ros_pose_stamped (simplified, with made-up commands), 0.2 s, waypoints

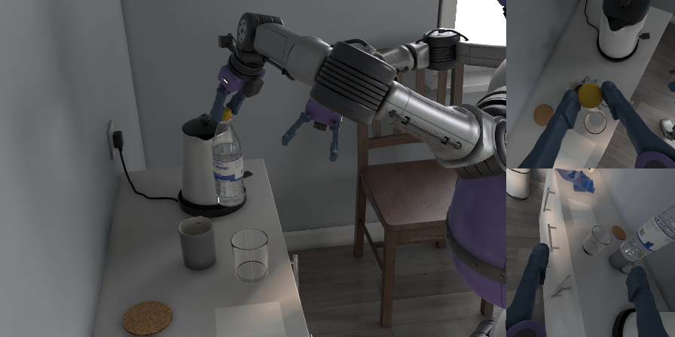R 473 171 213, -21 87 -45, 90 35 26, 100. L 551 357 354, 53 -5 -85, -9 -100 0, 30. Camera -274 1236 846, 58 -67 -46, -77 -63 -6
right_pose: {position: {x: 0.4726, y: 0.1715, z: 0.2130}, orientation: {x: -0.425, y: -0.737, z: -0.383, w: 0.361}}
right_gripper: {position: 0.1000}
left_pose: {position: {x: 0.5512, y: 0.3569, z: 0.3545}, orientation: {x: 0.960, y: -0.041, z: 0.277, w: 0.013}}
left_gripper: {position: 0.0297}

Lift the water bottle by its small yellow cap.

right_pose: {position: {x: 0.4626, y: 0.1938, z: 0.1815}, orientation: {x: -0.452, y: -0.652, z: -0.411, w: 0.450}}
left_pose: {position: {x: 0.5126, y: 0.3349, z: 0.3372}, orientation: {x: 0.958, y: -0.081, z: 0.274, w: 0.024}}
left_gripper: {position: 0.0203}
